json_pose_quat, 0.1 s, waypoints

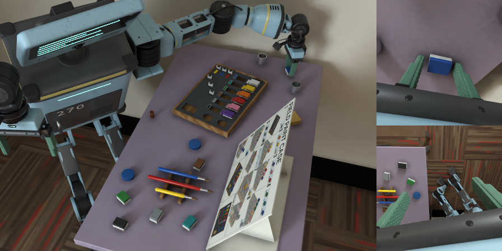R 404 -201 325, 0 0 -100, -52 -85 0, 110. L 165 854 20, 0 0 -100, -92 39 0, 53. Base. Camera 1156 -157 1060, -62 33 -71, 47 88 -1
{"right": {"position": [0.404, -0.201, 0.325], "rotation": [0.000, -0.963, 0.270, 0.000], "gripper": 0.110}, "left": {"position": [0.165, 0.854, 0.020], "rotation": [0.000, -0.551, 0.835, -0.002], "gripper": 0.053}, "base": [0.000, 0.000, 0.000]}

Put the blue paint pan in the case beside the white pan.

{"left": {"rotation": [-0.005, -0.550, 0.835, -0.001], "gripper": 0.000}, "base": [0.000, 0.000, -0.001]}
